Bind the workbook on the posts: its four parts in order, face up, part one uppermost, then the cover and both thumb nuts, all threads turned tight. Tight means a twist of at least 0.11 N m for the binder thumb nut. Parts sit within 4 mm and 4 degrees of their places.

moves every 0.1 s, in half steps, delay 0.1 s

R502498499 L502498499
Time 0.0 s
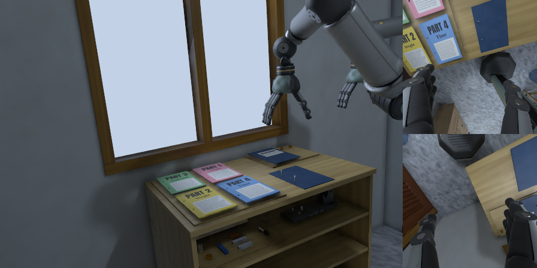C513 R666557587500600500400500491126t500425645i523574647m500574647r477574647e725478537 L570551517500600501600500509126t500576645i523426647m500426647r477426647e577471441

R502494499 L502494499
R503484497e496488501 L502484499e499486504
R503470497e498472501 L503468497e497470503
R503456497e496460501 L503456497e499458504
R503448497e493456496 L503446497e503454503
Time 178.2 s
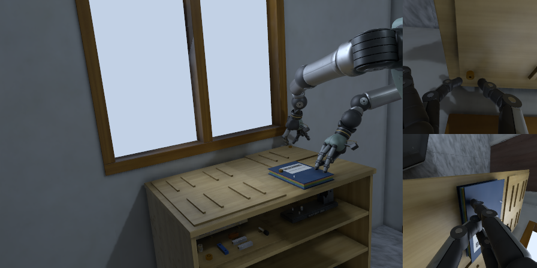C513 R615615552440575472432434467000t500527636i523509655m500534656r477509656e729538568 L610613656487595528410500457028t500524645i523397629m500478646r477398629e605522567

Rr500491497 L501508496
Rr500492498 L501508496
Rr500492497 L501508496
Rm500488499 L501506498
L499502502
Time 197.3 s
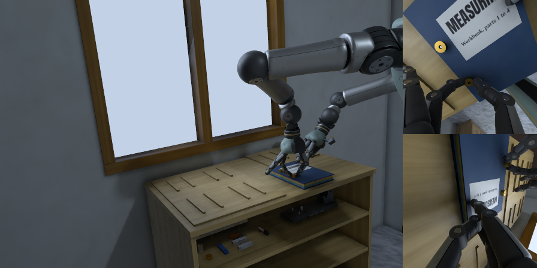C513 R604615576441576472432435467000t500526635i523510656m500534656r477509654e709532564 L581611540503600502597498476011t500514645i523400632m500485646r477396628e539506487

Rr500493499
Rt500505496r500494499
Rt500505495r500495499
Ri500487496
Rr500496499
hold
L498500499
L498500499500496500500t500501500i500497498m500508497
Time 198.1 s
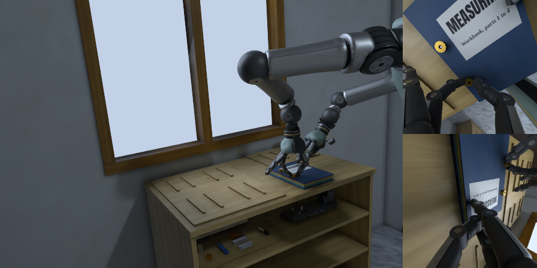C513 R603615576441576472432435467000t500526635i523509655m500534656r477508655e709532564 L581611540503600502597498477011t500514645i523400632m500485646r477396628e539506487

L500498500500490500500t500499500i500499500m500501500
Ri500487495r500497499 L500498500500468500500t500499500m500499500
L501500498498428499500t500499499i500501501m500498500
L501500498498396501500t500500499
Ri500487496 L500500500498384501500m500498500
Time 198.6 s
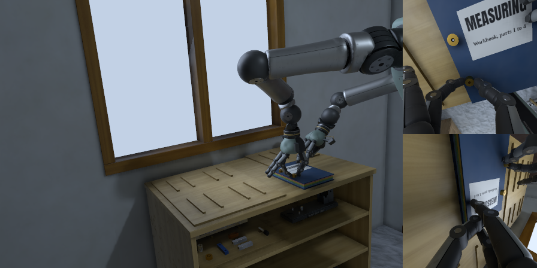C513 R603615576441576473432435467000t500526635i523510655m500534656r477509655e709532564 L581611540503600502599497515015t500517646i523400632m500483646r477396628e539506487

Rt500506496i500488497m500488498 L500500500496382499500t500502499m500497500
L500498500496382499500
Ri500486496m500488499 L502498501498382499500m500499500
Ri500485496r500497500 L502500499498382499500t500501500m500501500
Rt500504495 L501500498498382499500t500502500i500499499
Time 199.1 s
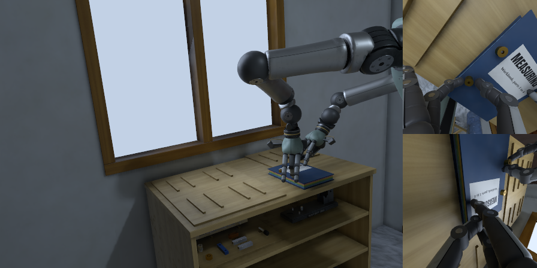C513 R604615576441576472432435467000t500527635i523510655m500535655r477509655e709532564 L581611540502600502520498598020t500519645i523400632m500481646r477396628e539506488

Rm500487500 L500498500498382501500i500498498r500501501
Rr500499500 L500498500498382501500m500500501
Rt500505495i500485495r500498499 L500500500498380499500i500497497
Rr500499500 L499500498498380499500
Rr500500499 L499500498498382499500i500496496
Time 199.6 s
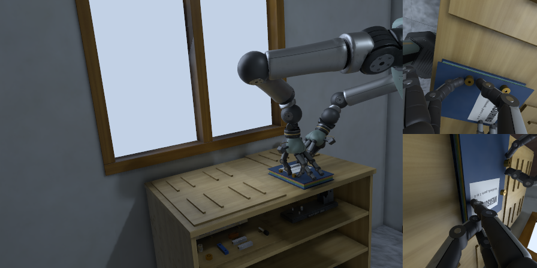C513 R604615576441576473432435467000t500526635i523510656m500534656r477509656e709532564 L580611540501600502429500570021t500520645i523400632m500481647r477397629e539507488

Rt500506495m500488499r500499500 L501500498498382499500
L502498501498382499500i500497498e499502502
Rr500499499 L502498501498382499500e499502502
Rt500506496r500499499 L501500498498382501500i500497497e499504502
L501500498498382501500e499504502
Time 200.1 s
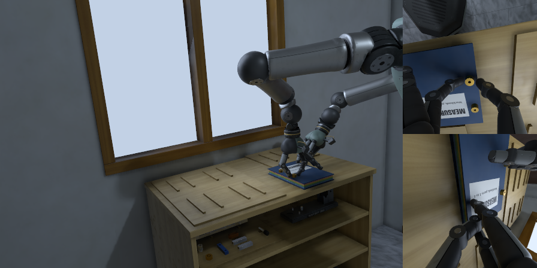C513 R604615576440576473432435467000t500526636i523509655m500534656r477508656e709532564 L580611540501600501405501468021t500520645i523399630m500481647r477397629e539507488

Rr500500499 L501498498500382500500i500499499e501502502
Rr500501499 L501498498500380500500e502500501
Rr500501499 L501500498499380502500e499502502
R505516497t500505495r500502499 L502500499498382501500e501504502
Rr500502499 L502500499498382499500e501502502
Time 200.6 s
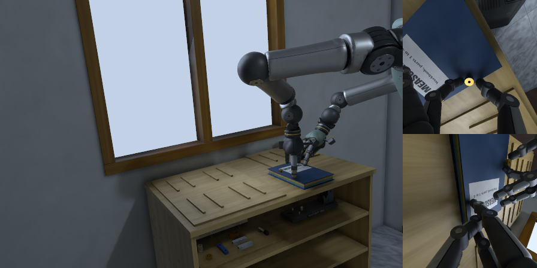C513 R603615576440576473432435467000t500527636i523509655m500534656r477507655e709532564 L580611540500600501487501401021t500520645i523397629m500481647r477397629e539507488

Rr500504499 L502500499500398500500e502502501
Rr500505499 L502498501502436501500e502502501
Rr500507499 L501498498500468500500e502502501
Ri500486496r500504498 L500498500500482500500e501500502
Rr500511501 L500500500500484500500e501502502
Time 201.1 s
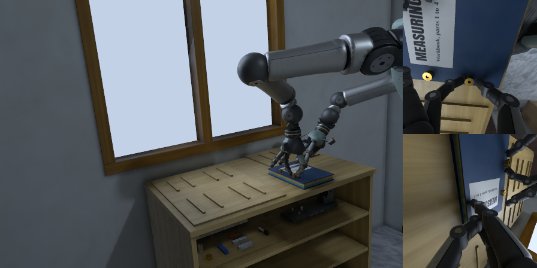C513 R603615576441576472432435468000t500526636i523510655m500534656r477512654e709532564 L581611540500600501550500413021t500520645i523397629m500481647r477397629e539507488

R505516497r500504502 L502500499500484500500e501502502
Rr500496501 L502498499500484500500e501502502
L500498500500484500500e501502502
Ri500483495m500488498r500492500 L500500500500484500500e501502502
Rr500496500 L501500498500484500500e501502502
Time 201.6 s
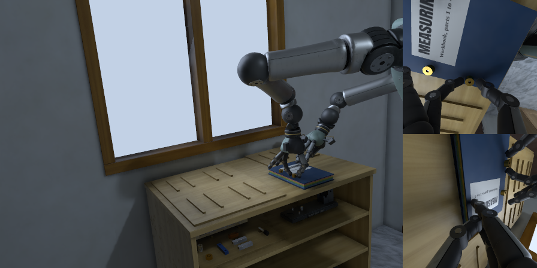C513 R604615576441576472431435468000t500526636i523511656m500534656r477514656e709532564 L581611540500600501562500422021t500520645i523397629m500481647r477397629e539507488

Rr500494499 L502498499500484500500e501502502
Rm500488499r500495499 L502498499500484500500e501502502
Rr500495499 L504500501500484500500e501504502
Ri500484495r500494499 L507500504500486500500e503510505
Rm500488500 L502500501500486500500e500506500
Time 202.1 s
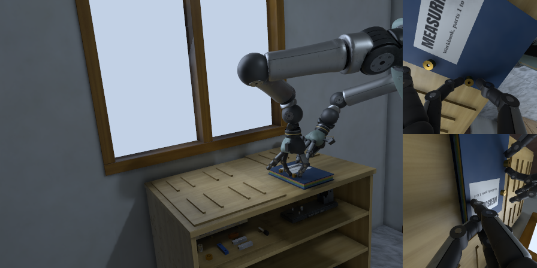C513 R603615576441576472432435468000t500527635i523510656m500534655r477512656e709532564 L581612540501600500574500432021t500520645i523397629m500481647r477397629e539508489

R505518497 L497498495500490500500e512592451
Rt500505495r500495499 Le511590453
R505516497r500496499 L492500491
hold
Ri500483494
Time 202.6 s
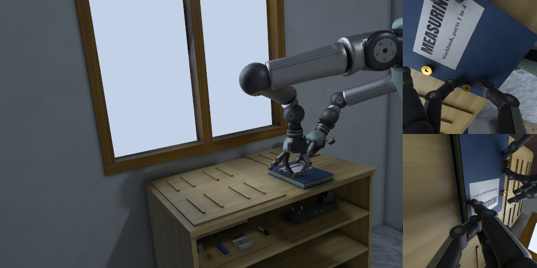C513 R603615576441576472432435468000t500526635i523510656m500534656r477512656e709532564 L583612541501600501575499434021t500520645i523397629m500481647r477397629e540517486

Rr500494498
Rt500505496r500493498
Rr500492498
Ri500485495m500488499r500493498
hold
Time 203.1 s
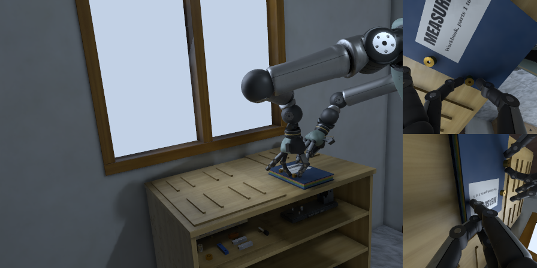C513 R603615576441576472432434468000t500526636i523508655m500534656r477510656e709532564 L581612540500600500577500436021t500520645i523397629m500481647r477397629e541520483

Rr500492498 Lt500494500i500499499m500511496r500499499
Rt500506496
Lm500511496
Lm500511495
Rt500505495 Lt500495500
Ri500485496r500491498 Lt500493500
Rm500488500 Lt500492499
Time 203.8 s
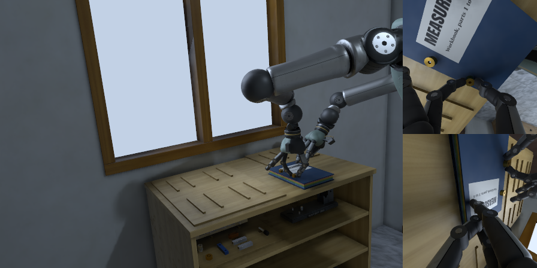C513 R603615576441576472432434467000t500527636i523508655m500534655r477510656e709532564 L581612540500600501577500436013t500517645i523396628m500486645r477396628e541520483

Rt500505495i500486496r500491497 Lt500491498
Rr500492498 Lt500491496m500511496
Ri500487496m500488499r500492497 Lt500491495
Rr500491497
Ri500488496
Rm500488499
Rt500506496r500490497 L500498500499526502500e494474513
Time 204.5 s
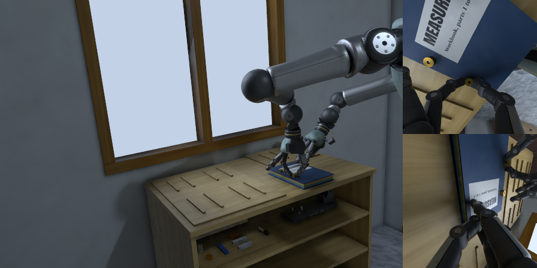C513 R603615576441576472432434467000t500526635i523509656m500534656r477510655e709532564 L581612540501600500577500436012t500514645i523396628m500485645r477396628e541520483

L500498500502574501500e494444527
Rr500489497 L498498499500608500500e494452521
Rm500488498r500489497 L498498499500618500500
Rt500505495m500488499 L498498499501620498500
L500498500501618498500
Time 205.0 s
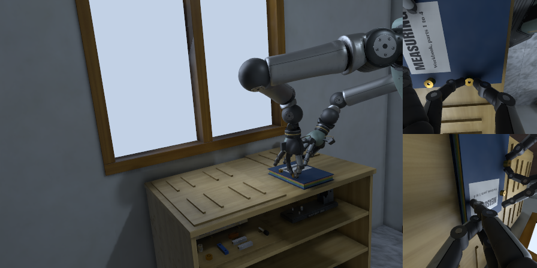C513 R603615576441576472432434467000t500527636i523509655m500534656r477510655e708532563 L580612540500600500518500402012t500515645i523396628m500485645r477396628e540511487

L500498500500620500500
Rt500505495 L500498500500620500500
L500498500500620500500
L500498500500618500500
Ri500489496 L502498501500618500500
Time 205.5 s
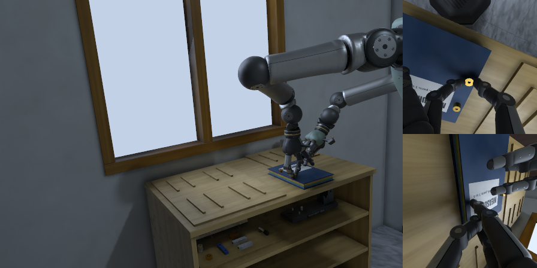C513 R603615576441576472432434467000t500527635i523509655m500534655r477509655e708532563 L580612540500600501419500441012t500514645i523396628m500485646r477396628e540510487

Rr500490498 L502498501500620500500
Rt500505496i500489497 L502498501500620500500
Ri500487496 L502498501500620500500
Rr500492498 L502498501500620500500
Ri500488497r500491498 L502498499500618500500
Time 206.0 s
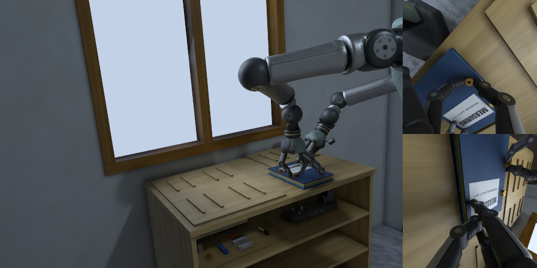C513 R603615576441576472432435467000t500527635i523509655m500534655r477510656e709532564 L580612540500600501412499547012t500514645i523396628m500485646r477396628e540511487

L502498499500620500500
Rr500490497 L502498499500620500500
Rm500487499 L502498499500622500500
Rr500491497 L502498499500620500500
Ri500489497r500492497 L502498499500620500500
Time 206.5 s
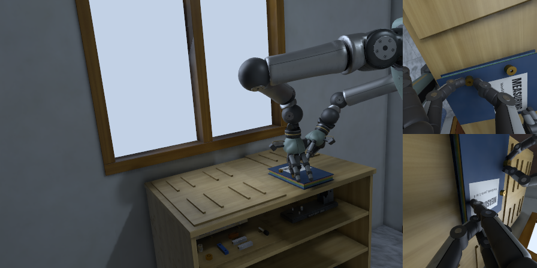C513 R603615576441576472432434467000t500527635i523509656m500534655r477509656e709532564 L581612540500600501503499600012t500514645i523396628m500485646r477396628e540511487

Rr500491497 L502498499500620500500
Rt500505495m500488500r500490497 L501498498500618500500
Ri500490497 L501496498501620498500
L501496498500620500500
L501498498500620500500
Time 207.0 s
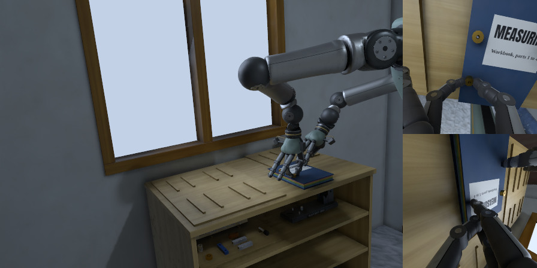C513 R603615576441576472432435467000t500526635i523509656m500535656r477510655e709532564 L581612540500600501591500541012t500514645i523396628m500485646r477396628e540510487

Ri500489496m500488499r500489497 L501498498500594500500
L501498498500546500500
L500498500500512500500
Rm500488499
Rt500506496i500489497
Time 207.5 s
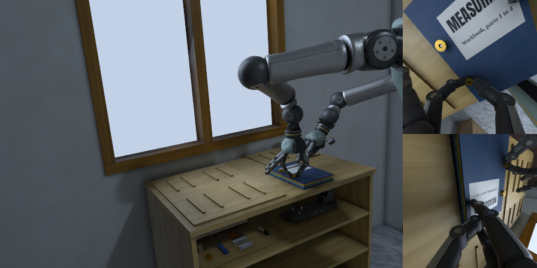C513 R603615576441576472432435467000t500526635i523509655m500534656r477510655e709532564 L581612540500600501597500477012t500514645i523396628m500485646r477396628e540510487

L501496498500496500500t500501500m500506498
L501496498500488500500t500499500m500501500
Ri500488497 L502498501500460500500t500500499m500499500
Rt500505495r500489497 L502498501500420500500t500500499
L500498500500392500500m500499500
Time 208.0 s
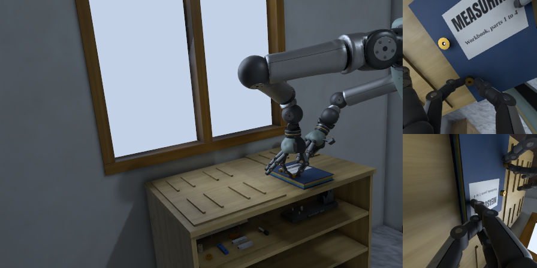C513 R603615576441576472432434467000t500527636i523509655m500534656r477510655e709532564 L581611540500600501600500490014t500516645i523396628m500484646r477396628e540510488

L501500498500384500500t500501500
Rr500488496 L500500500500382500500t500502500m500498500
L500500500499380502500m500499499
Ri500489497 L500498500499382502500m500501499
L500498500500382500500
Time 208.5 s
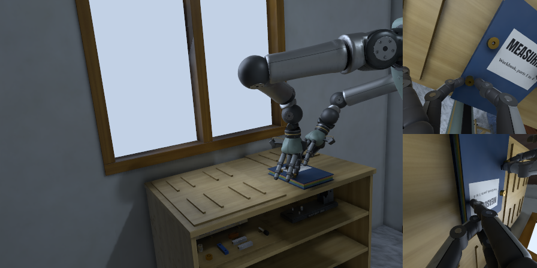C513 R603615576441576472432434467000t500526636i523509655m500534656r477509655e709532564 L581611540500600501557500582018t500518645i523396628m500482646r477396628e540510488

Rm500488498 L501500498500380500500t500502500m500500501e501504498
L501500498500382500500i500501501m500499501r500501501
L501500498500384500500
Rm500488499 L500498500500382500500
Rr500488497 L500498500500382500500
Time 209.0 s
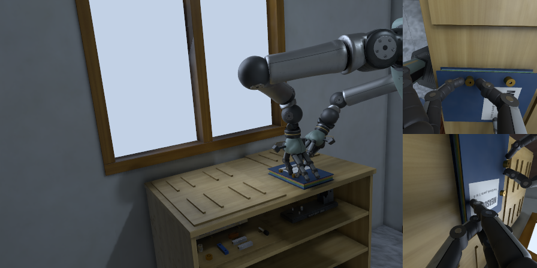C513 R603615576441576472432434467000t500527635i523509655m500534655r477509655e709532564 L580612540500600501452499588020t500520645i523397628m500482646r477397629e540510487

Rm500488500 L501498498500382500500
L501500498500380500500
Rt500505495 L501500498499380502500
Ri500490496 L502500499498382499500
L502498501500382500500
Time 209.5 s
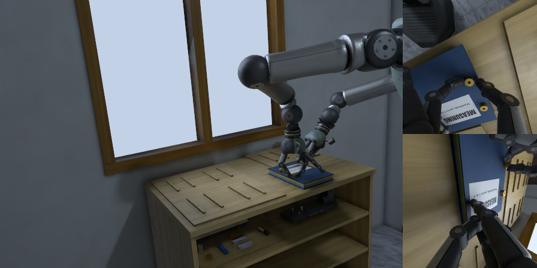C513 R603615576441576472432435467000t500527635i523509656m500534655r477509656e709532564 L580612540500600501400500496020t500520645i523397629m500482646r477397629e540510487

Rt500505496r500489497 L501498498500382500500
Ri500489496 L502498499500382500500
Ri500491498 L502500499500382500500e502514494
Rm500488499 L502500501499380502500
Rr500490497 L501500498499382502500
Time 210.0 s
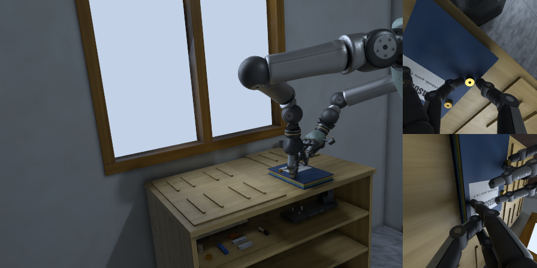C513 R603615576441576472432434467000t500526636i523509655m500534656r477509656e709532564 L581611540500600501459501409020t500520645i523397629m500482646r477397629e540511487

Ri500488497 L500498500500382500500
Ri500489497 L501498498500400500500
Rr500489496 L502498501500436500500
L502500501500462500500
L500500500500470500500
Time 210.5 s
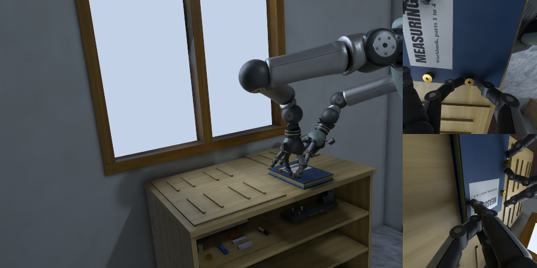C513 R603615576441576472432434467000t500526636i523509655m500534655r477509655e709532564 L581612540500600500550500414020t500520645i523397629m500482646r477397629e540513486

Rt500505495m500488500 L501498498500472500500
Rr500488496 L502498499500472500500
Rr500487496 L502498501500470500500
Rt500506495m500488499r500488497 L504500501500472500500e505536489
L502500499499478502500e507556477
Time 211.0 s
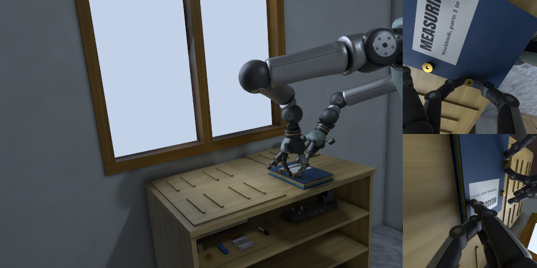C513 R603615576441576472432434467000t500526636i523509655m500534656r477509655e709532564 L581611540500600500572500431020t500520645i523397629m500482646r477397629e540515485

Rr500487496 L499500496e507542483
Rr500488496 Lm500499500e502512492
L500498500500500500500
hold
Rm500488499r500488497
Rt500506496i500490497 Lt500494500i500499499m500510497r500499499
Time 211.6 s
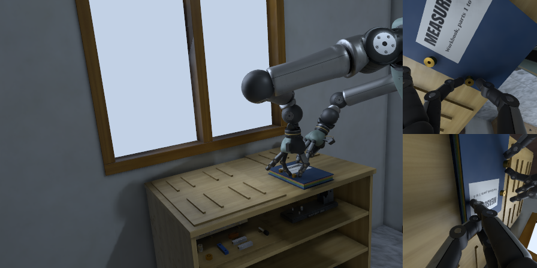C513 R603615576441576472432434467000t500526636i523509655m500534656r477509655e709532564 L581611540500600500577500437021t500520645i523397629m500481646r477397629e541520483

Rr500488497 L501500498
Rm500488498 Lt500495500m500510497
Rm500488499 Lt500496500m500511496
Rt500505495r500489497 Lt500494500
Lt500492499
Rt500505495m500487500r500490497 Lt500491498
Ri500490498 Lt500490496
Rt500505495 Lt500490495
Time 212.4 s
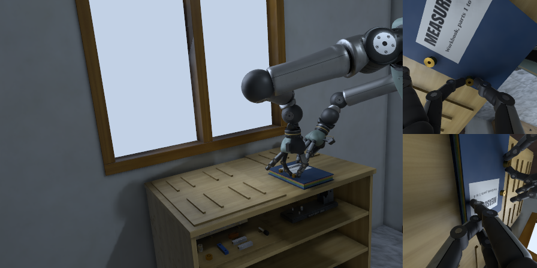C513 R603615576441576472432434467000t500527635i523509655m500535656r477509656e709532564 L581611540500600500577500436013t500516646i523396628m500485645r477396628e541520483

hold
Ri500488496m500488499r500489496
Ri500486496
Rt500506495i500487496
Rt500506496i500490497 L500498500500526500500e495474511
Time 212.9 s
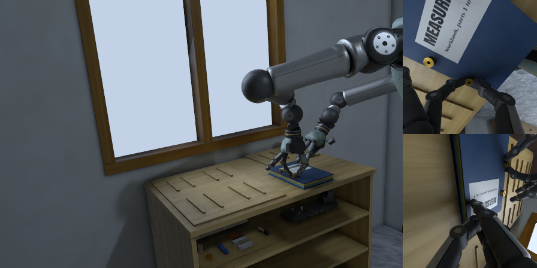C513 R603615576441576472432434467000t500526636i523509656m500534656r477509655e709532564 L581612540500600500577500436013t500515645i523396628m500484646r477396628e541520483

Rm500488499r500488496 L500498500500574500500e491446524
Ri500491497m500488498r500489497 L501498498500608500500
Ri500492497 L498498499501620498500
Rm500488499 L498498499501620498500
Rt500505495i500491497m500487499r500488497 L498498499500618500500
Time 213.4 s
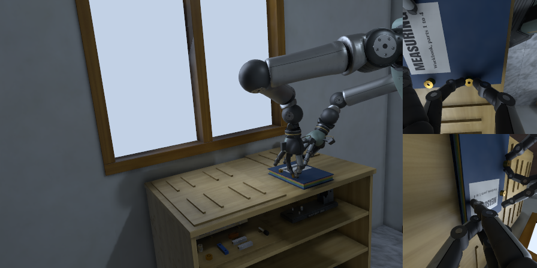C513 R603615576441576472432435467000t500527636i523509655m500534655r477509655e709532564 L581612540500600500518500402012t500514645i523396628m500485645r477396628e540512487

Rm500487500 L500498500500622500500
Ri500489497m500487500 L500500500501622498500
L500498500501620498500
Rt500505495i500489497 L500498500500620500500
L500498500500620500500
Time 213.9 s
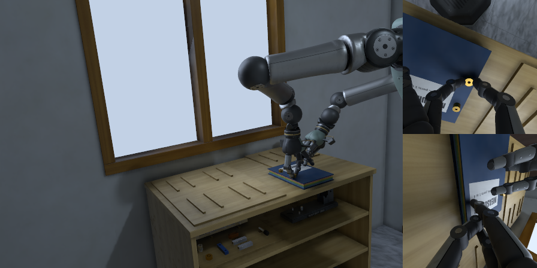C513 R603615576441576472432435467000t500527636i523509655m500535656r477509656e709532564 L580612540500600500420500440012t500514645i523396628m500485645r477396628e540510487

L500498500500620500500
Rm500488499 L500498500500620500500
Rt500505496 L502498501500620500500
L502498501500622500500
L502498501500618500500
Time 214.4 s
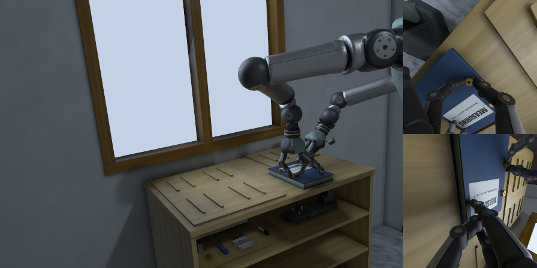C513 R603615576441576472432434467000t500526636i523509655m500534656r477509656e709532564 L580612540500600501418499557012t500514645i523396628m500484646r477396628e540511487

Rr500489496 L502498501501618498500
Rm500488498 L502498499501618498500
Rt500506496 L502498499500620500500
Rm500488499 L502498499500622500500
Rt500505495r500488496 L502498499500622500500
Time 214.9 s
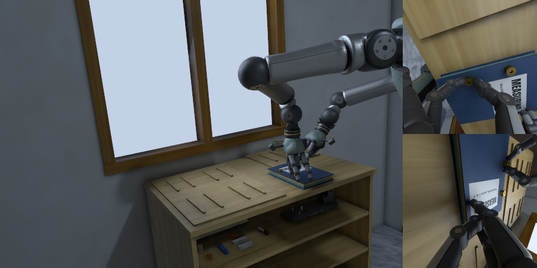C513 R603615576441576472432434467000t500527636i523509655m500534655r477509655e709532564 L580612541500600501503499600012t500514645i523396628m500484646r477396628e540511487

L501498498500620500500
Rm500487500 L501498498500620500500
Rr500489497 L501498498500620500500
L501498498500620500500
L501498498501620498500
